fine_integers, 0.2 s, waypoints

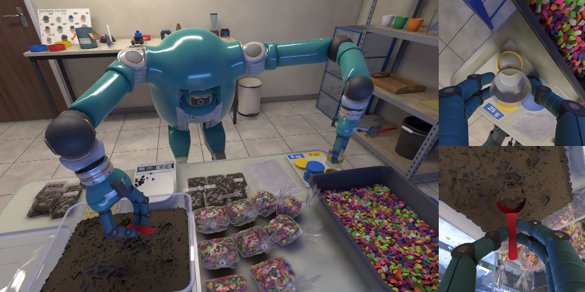R 667 -237 147, 13 25 -96, -80 60 5, 8, tips 0 -13 144, 12 13 147, -12 13 146. L 497 409 104, 1 -1 -100, 66 -75 1, 46, tips 0 31 145, 12 -32 147, -12 -31 146. Base. Camera 1019 -131 576, -80 19 -56, 24 97 -1
66665,-23741,14696,-12917,25980,2551,831,0,-1266,14418,1152,1286,14654,-1151,1263,14583,49670,40897,10380,29275,11122,169,4558,0,3110,14520,1151,-3181,14654,-1152,-3136,14643,0,0,0

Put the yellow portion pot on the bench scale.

66669,-23749,14692,-12918,25979,2536,0,0,960,13243,1152,-518,13843,-1152,-805,13614,48366,36972,12602,29284,11130,132,3065,0,1804,14218,1151,-2059,14460,-1151,-2088,14442,-7,4,0
